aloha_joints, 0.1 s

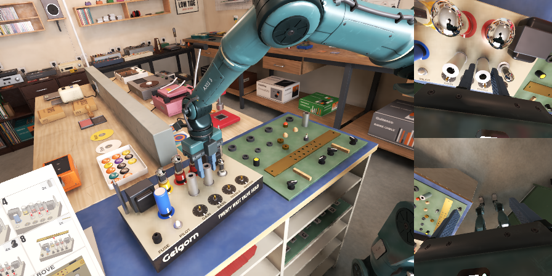R joints 102 12 -85 79 -80 99 -112, 481 -10 324, 0 0 -100, 0 -100 0, 110. L joints 51 126 -105 88 123 -46 -2, 36 683 109, 0 0 -100, 79 -61 0, 35. Torso joints 501. Base. Camera -475 520 542, 82 24 -52, 21 -97 -12
[0.883, 2.196, -1.841, 1.544, 2.146, -0.807, -0.036, 0.32, 1.774, 0.217, -1.485, 1.377, -1.399, 1.734, -1.959, 1.00, 0.501, 0.000, 0.000, 0.000]

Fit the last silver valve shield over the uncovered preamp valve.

[0.870, 2.223, -1.811, 1.562, 2.144, -0.827, -0.033, 0.32, 1.773, 0.219, -1.485, 1.379, -1.399, 1.734, -1.958, 1.00, 0.501, 0.000, 0.000, 0.000]
